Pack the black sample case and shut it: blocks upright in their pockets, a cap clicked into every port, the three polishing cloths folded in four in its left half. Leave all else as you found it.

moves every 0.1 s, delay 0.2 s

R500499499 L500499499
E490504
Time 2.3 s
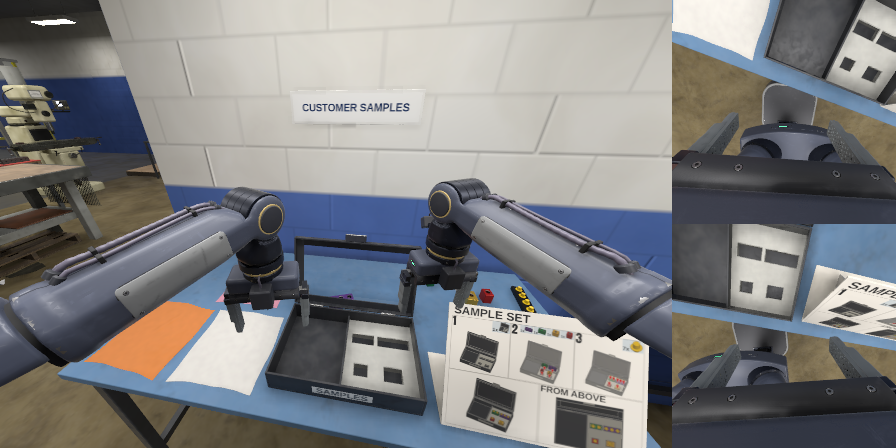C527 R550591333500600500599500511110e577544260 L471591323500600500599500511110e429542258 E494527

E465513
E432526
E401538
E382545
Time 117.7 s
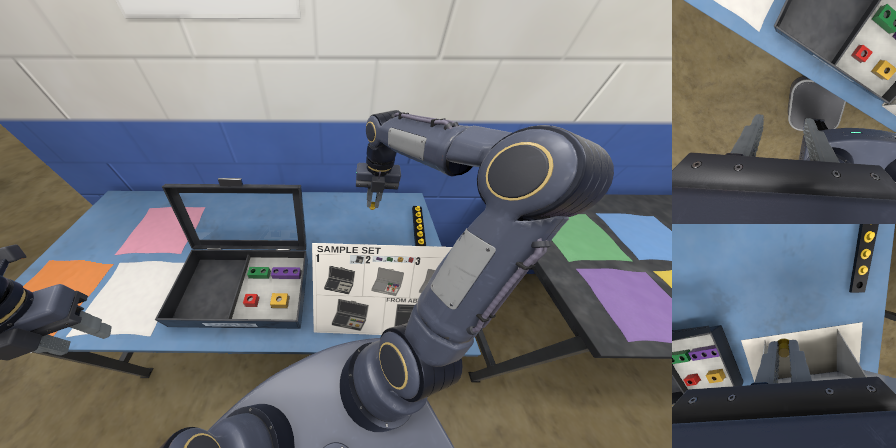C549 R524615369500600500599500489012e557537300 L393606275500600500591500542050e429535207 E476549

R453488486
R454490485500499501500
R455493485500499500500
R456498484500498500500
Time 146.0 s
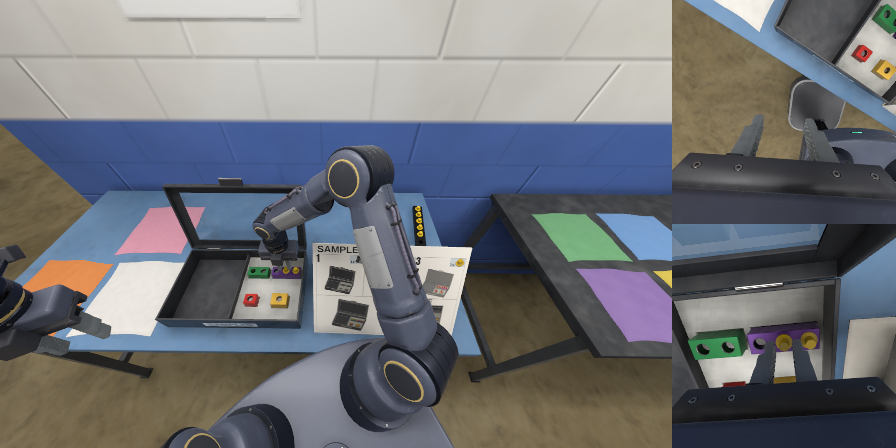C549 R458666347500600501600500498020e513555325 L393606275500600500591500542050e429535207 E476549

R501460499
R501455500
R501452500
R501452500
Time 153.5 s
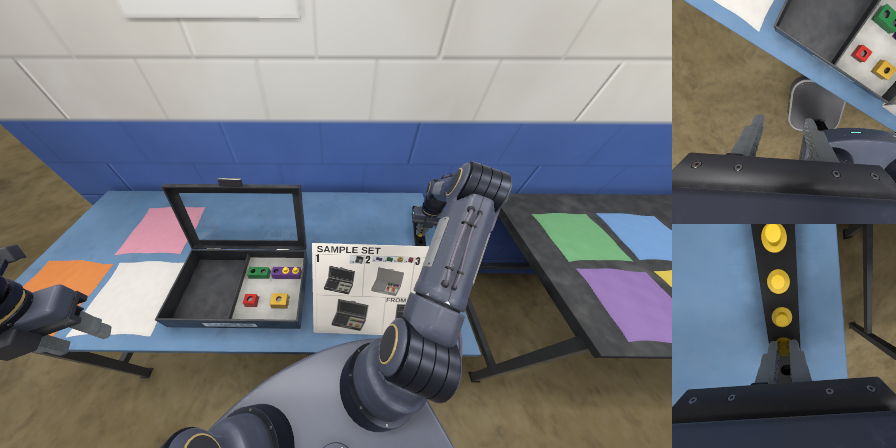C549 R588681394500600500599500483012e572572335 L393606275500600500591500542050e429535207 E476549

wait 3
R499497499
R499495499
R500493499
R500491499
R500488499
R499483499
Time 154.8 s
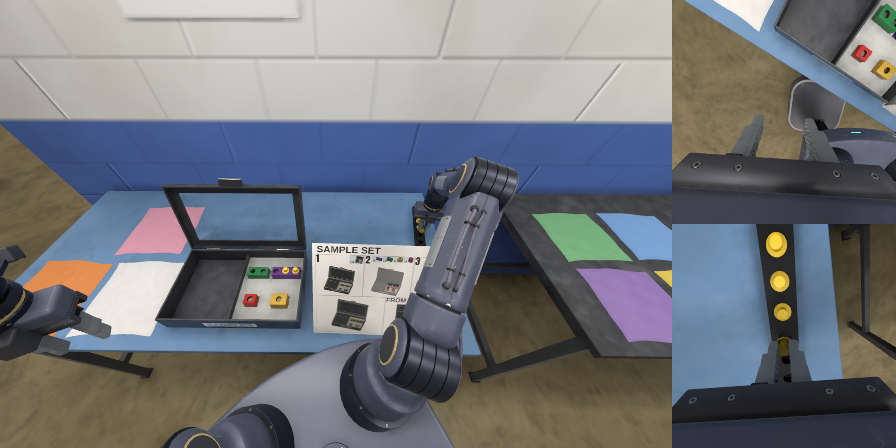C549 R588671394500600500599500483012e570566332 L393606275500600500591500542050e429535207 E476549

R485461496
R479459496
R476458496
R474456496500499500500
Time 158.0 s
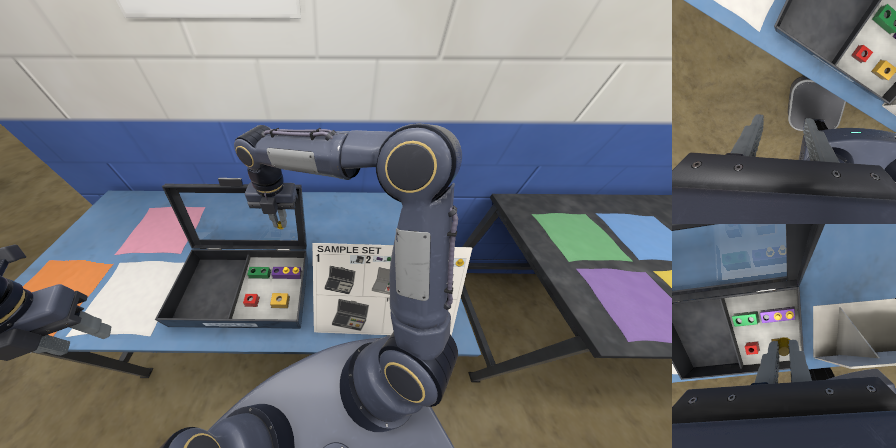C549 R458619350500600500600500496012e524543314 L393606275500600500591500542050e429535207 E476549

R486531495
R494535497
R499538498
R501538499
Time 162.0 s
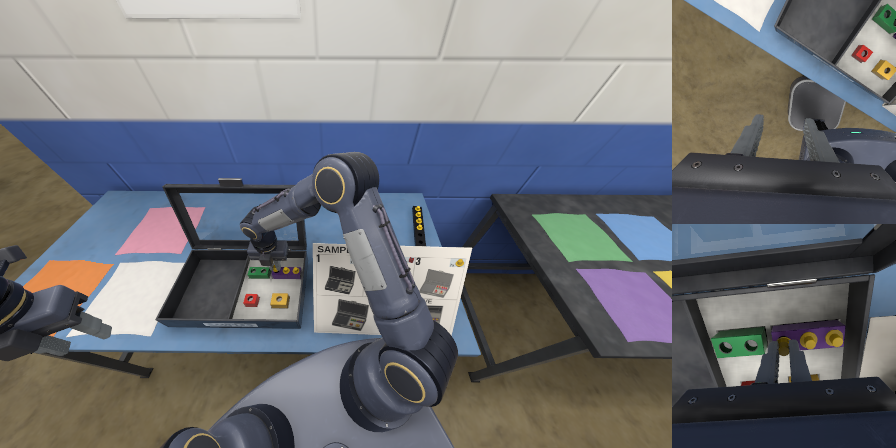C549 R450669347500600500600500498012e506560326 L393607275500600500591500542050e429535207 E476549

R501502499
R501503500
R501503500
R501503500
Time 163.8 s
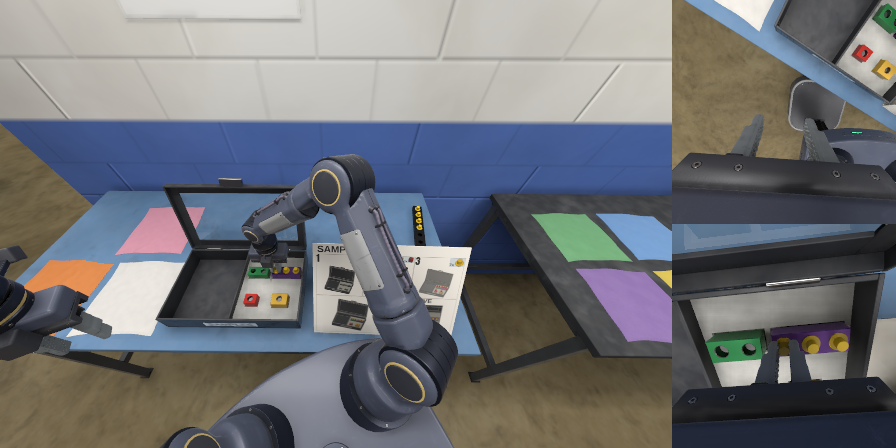C549 R450672347500600500600500498012e505561327 L393607275500600500591500542050e429535207 E476549

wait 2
R501499500
R502498500
hold
R501497500
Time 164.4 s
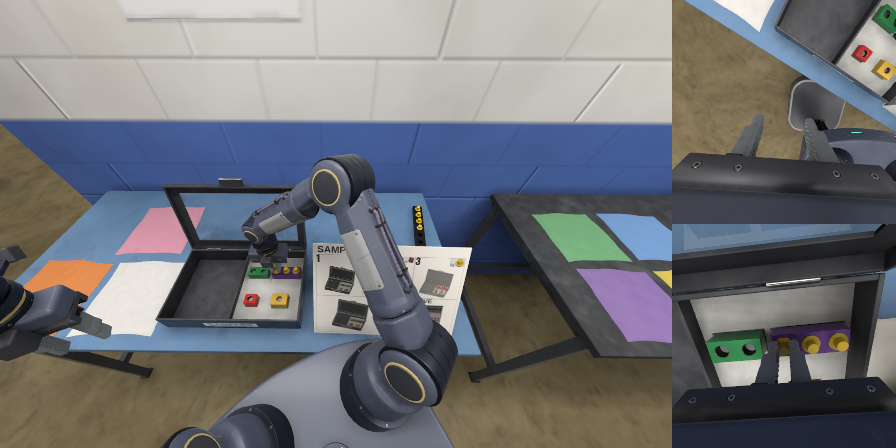C549 R450672347500600500600500498012e505561327 L393607275500600500591500542050e429535207 E476549

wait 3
R501498500501500500510
R501499500501500500508
hold
R501498500
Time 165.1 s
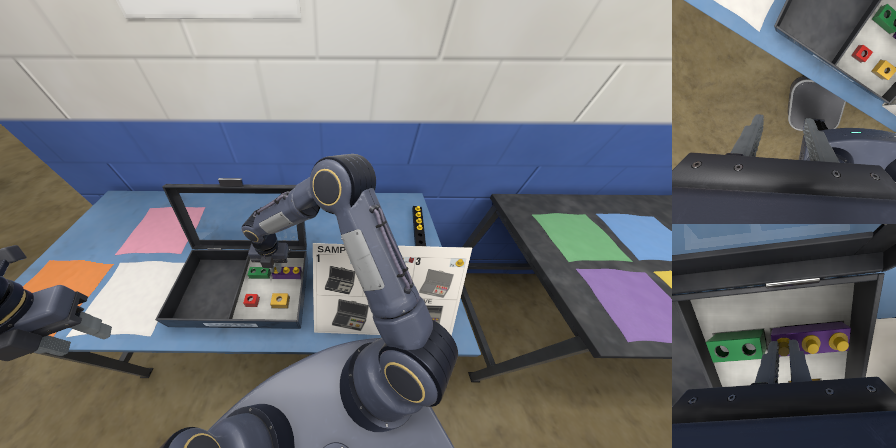C549 R450672347500600500600500498012e505561327 L393607275500600500591500542050e429535207 E476549

R501496499
R501494499
R501490499
R502485499500500500508
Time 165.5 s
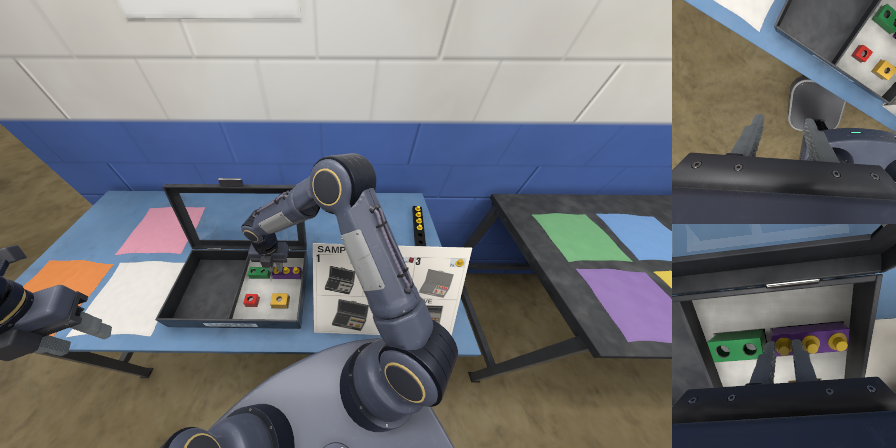C549 R450671347500600501600500498020e505560326 L393607275500600500591500542050e429535207 E476549

R501478499
R501472499
R501464500
R501460500
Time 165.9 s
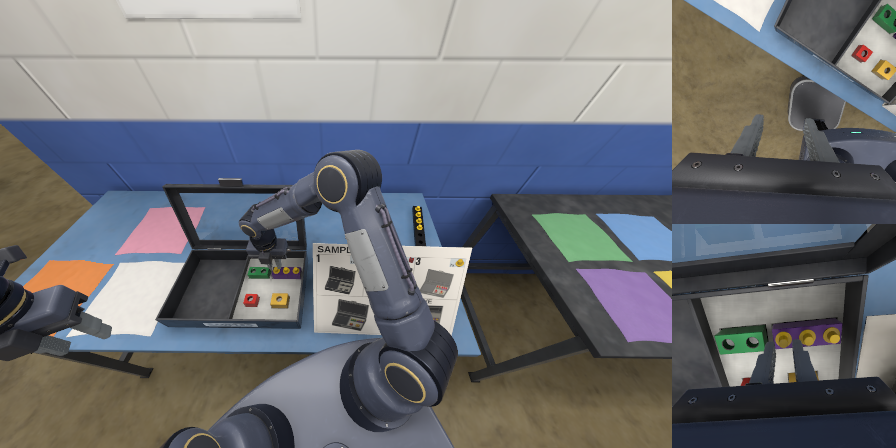C549 R450663347500600501600500498028e508556324 L393607275500600500591500542050e429535207 E476549

R501456500
R501453500
R502451500
R504452500
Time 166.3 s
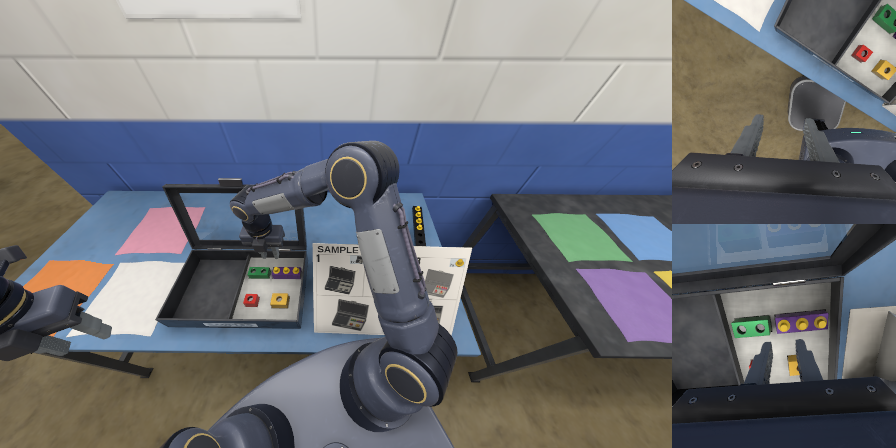C549 R450646348500600501600500498028e514549319 L393607275500600500591500542050e429535207 E476549

R509457503
R516462505
R526470507499501500500
R534476509500502500500
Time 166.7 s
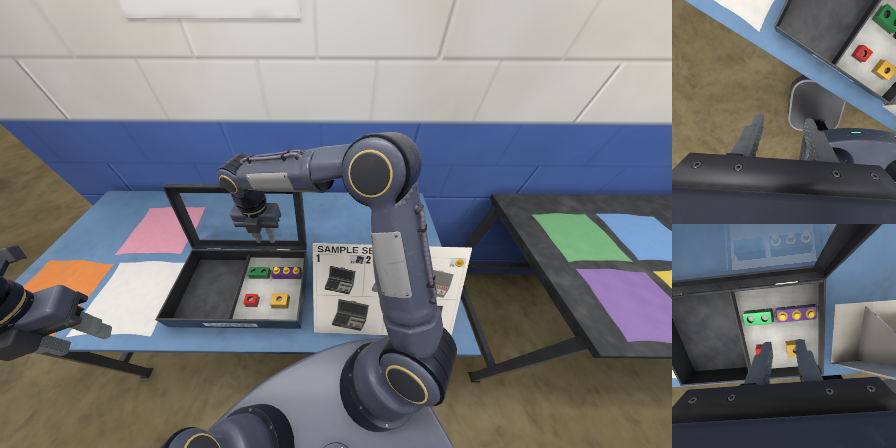C549 R452626349500600501600500498028e521544314 L393607275500600500591500542050e429535207 E476549

R541481511500502500500
R544485511
R546486511500502499500
R547486511500502499500
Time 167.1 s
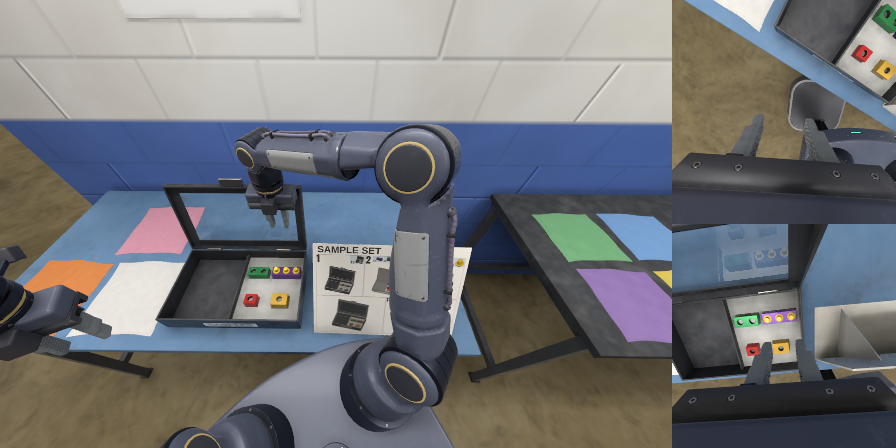C549 R467616353499600501600501496028e534540311 L393607275500600500591500542050e429535207 E476549

R545488512500502500500
R545490513
R544493515500501500500
R545498516500501499500
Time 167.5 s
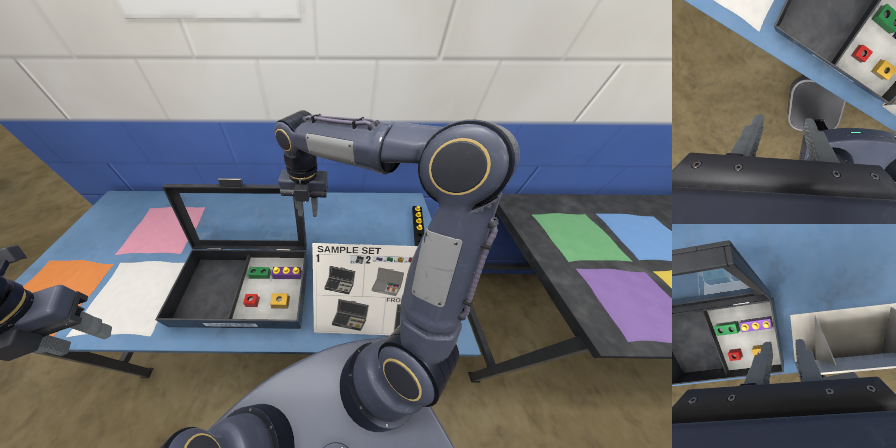C549 R487611358499600501600501493028e545538305 L393607275500600500591500542050e429535207 E476549

R544504518500502499500
R543507520
R543509521500501500500
R543510521500501500500
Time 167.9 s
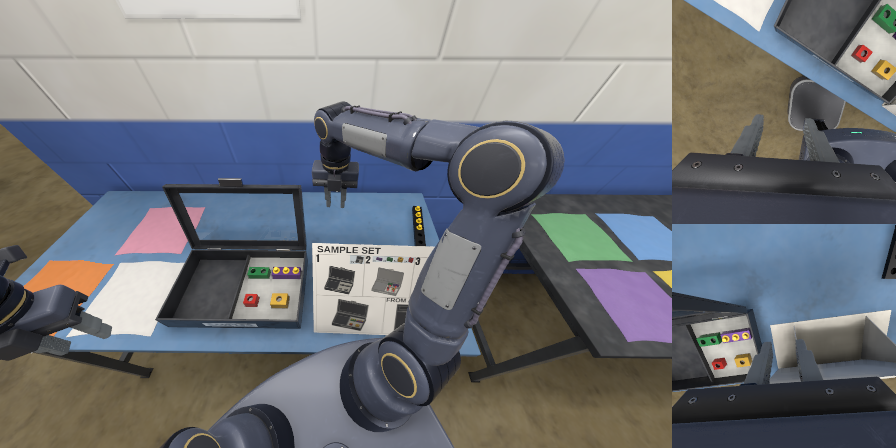C549 R506611366500600500600500491028e551538304 L393607275500600500591500542050e429535207 E476549

R543511521
R542510520500501500500
R543510520500502500500e509506510
R543510521
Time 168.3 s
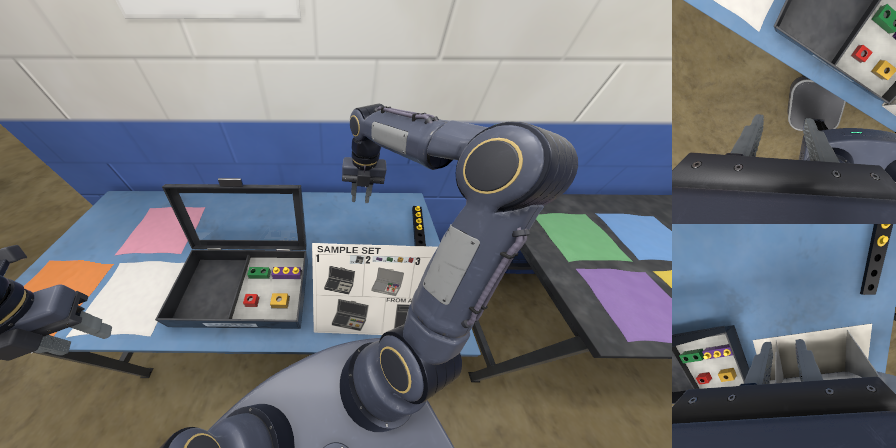C549 R524616376500600500599500490028e554539306 L393607275500600500591500542050e429535207 E476549

R544511522
R543511522501501500500
R542511521
R542511520500501499500
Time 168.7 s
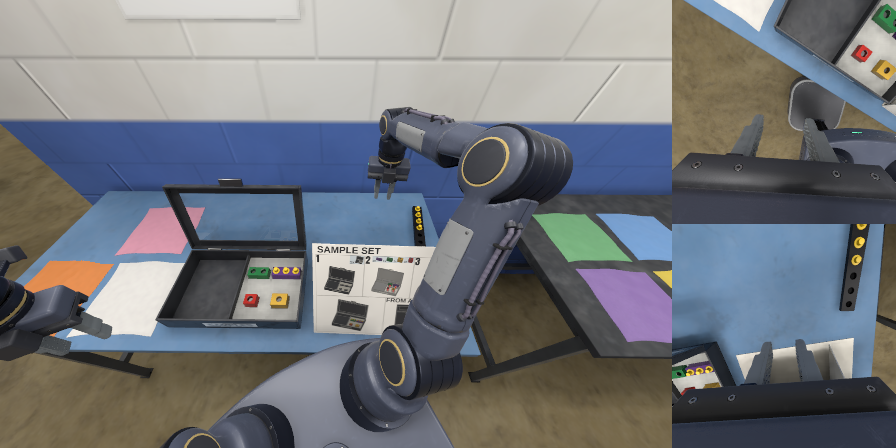C549 R543621385499600500599500488028e557543312 L393607275500600500591500542050e429535207 E476549

R541514519500502499500
R539518517
R537523514
R534527512501501500500
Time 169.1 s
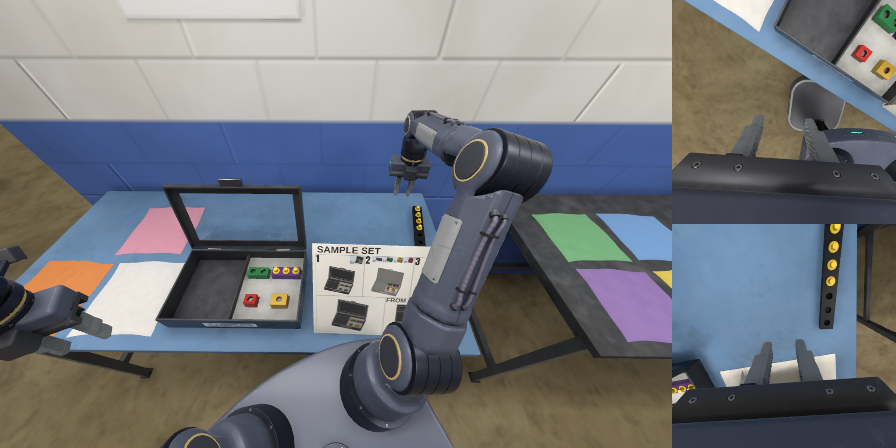C549 R561627394500600500599500486028e560549319 L393607275500600500591500542050e429535207 E476549

R532532510
R530536508
R529538507500501500500
R527537506
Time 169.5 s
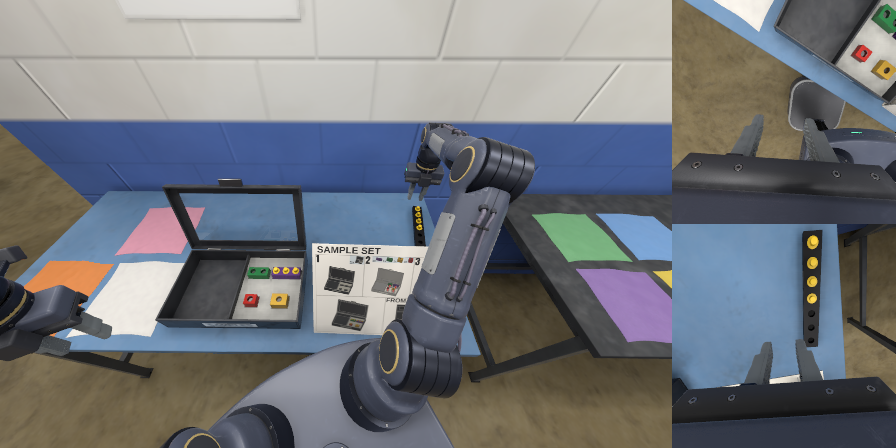C549 R575640400500600500599500485028e565558327 L393607275500600500591500542050e429535207 E476549

R525536505
R521536505
R515534503
R510532501501501499500
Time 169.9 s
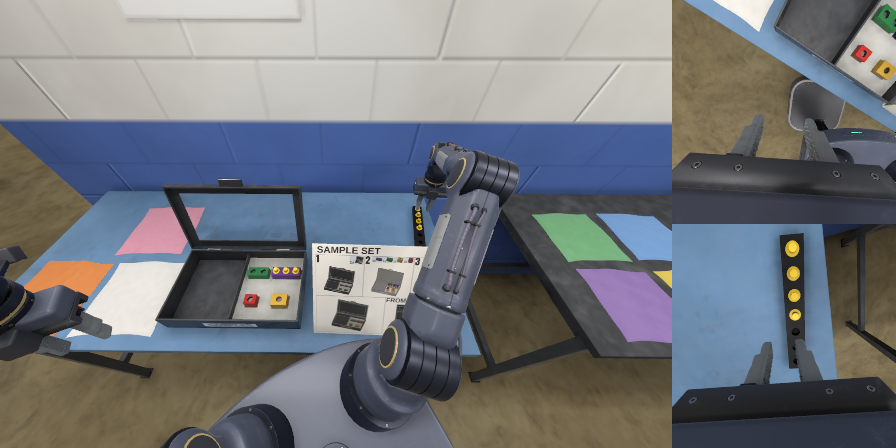C549 R587656402499600499599501484028e569568334 L393607275500600500591500542050e429535207 E476549

R506527500
R503521499
R501514499
R500509499
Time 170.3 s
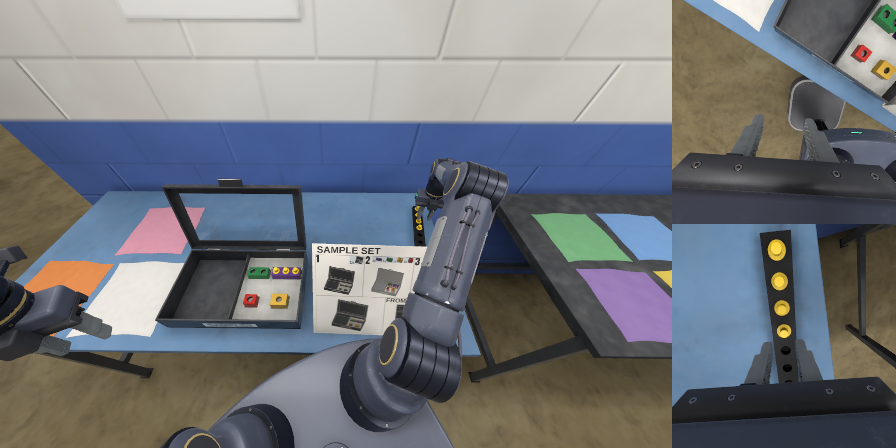C549 R591670403500600500599500483028e571575337 L393607275500600500591500542050e429535207 E476549

R500504499
hold
hold
hold
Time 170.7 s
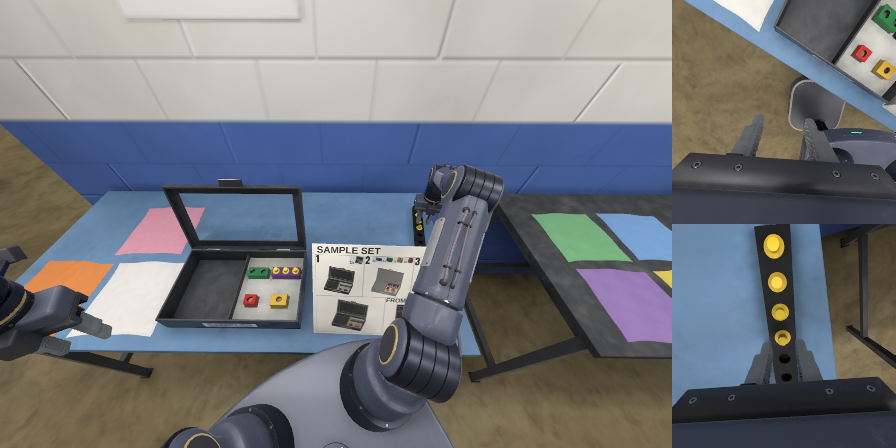C549 R591674403500600500599500483028e571576338 L393607275500600500591500542050e429535207 E476549

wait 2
R499498498
hold
R499498499
R499499499
hold
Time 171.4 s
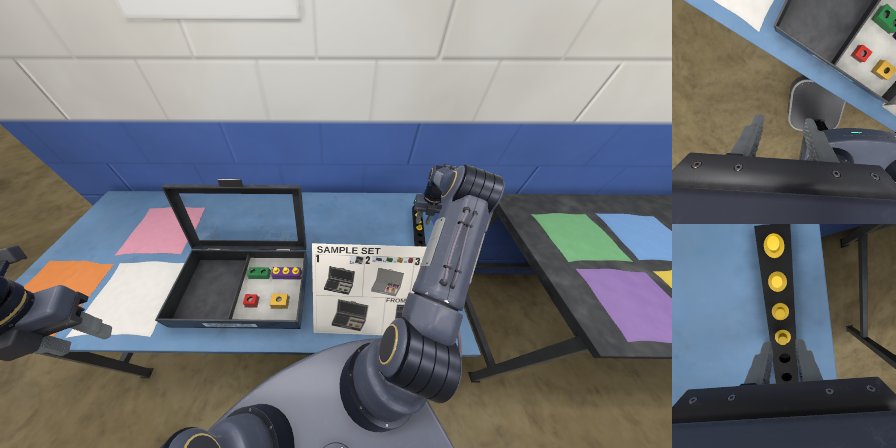C549 R590673403500600500599500483028e571576338 L393607275500600500591500542050e429535207 E476549

hold
R500501499
R500503499
R499506499
R499509499
R499510498
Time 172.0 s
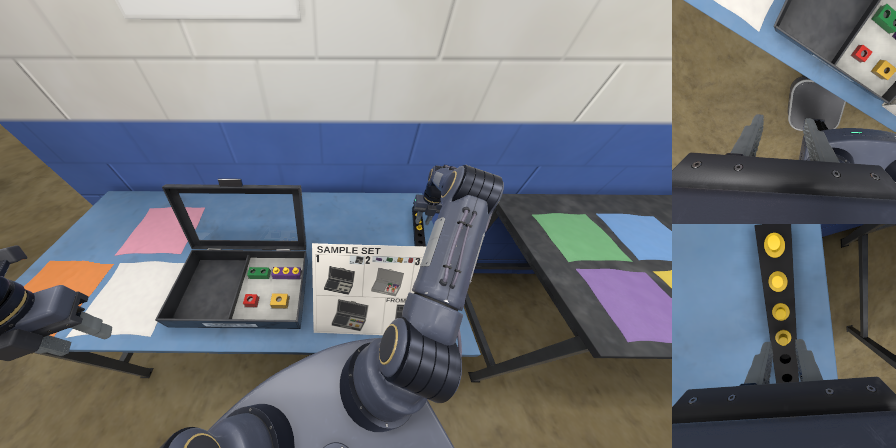C549 R590675403500600500599500483028e571577338 L393607275500600500591500542050e429535207 E476549

R499509499
R500508499
R500507499
R500505499
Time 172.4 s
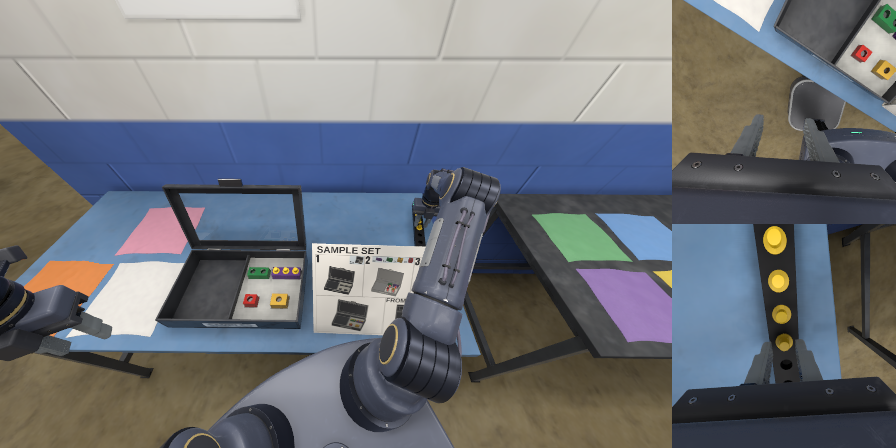C549 R590679403500600500599500483028e571579339 L393607275500600500591500542050e429535207 E476549

R499503499
hold
hold
hold
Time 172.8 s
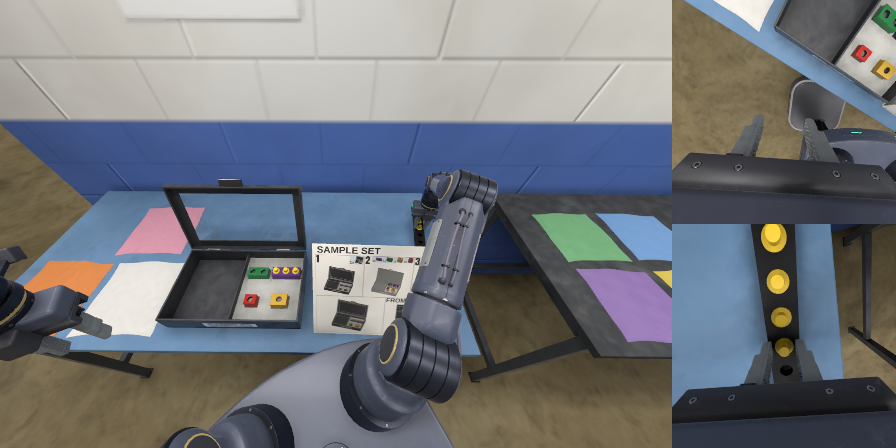C549 R590682403500600500599500483028e571580340 L393607275500600500591500542050e429535207 E476549

R500499499500500500472
hold
hold
hold
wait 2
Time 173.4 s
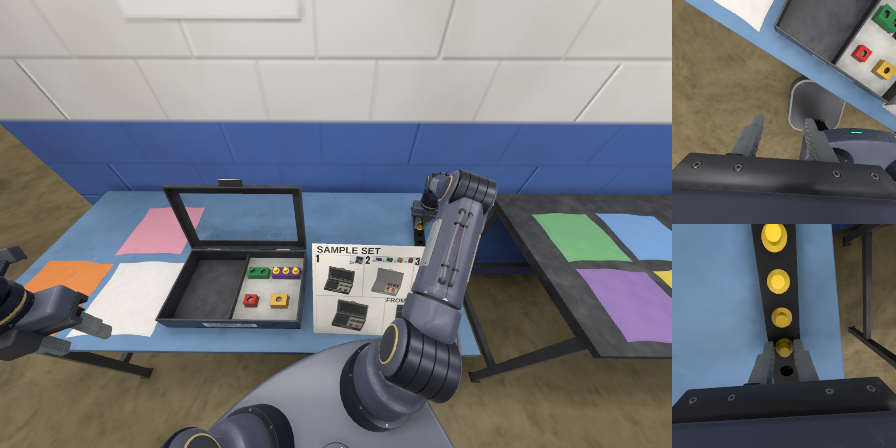C549 R590682403500600500599500483013e571580340 L393607275500600500591500542050e429535207 E476549

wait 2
R500498499
R500496499
R500494499
R500493499
R500492498
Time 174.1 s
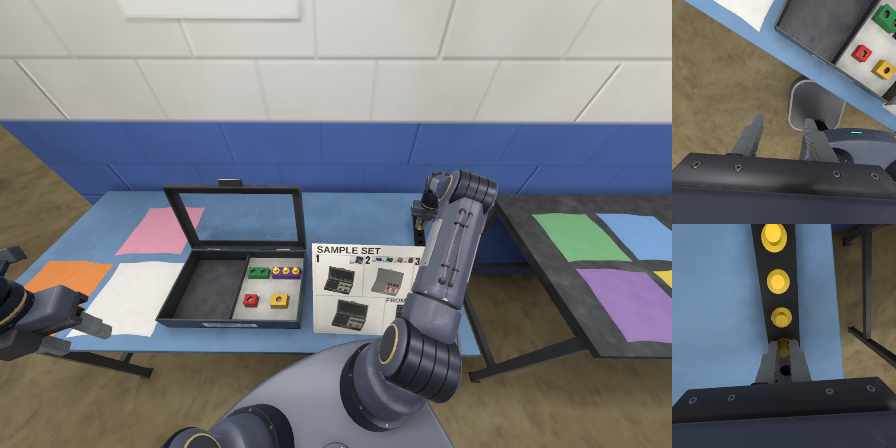C549 R590681403500600500599500483012e571580340 L393607275500600500591500542050e429535207 E476549

R499489499
R499485499
R499480499
R497475498
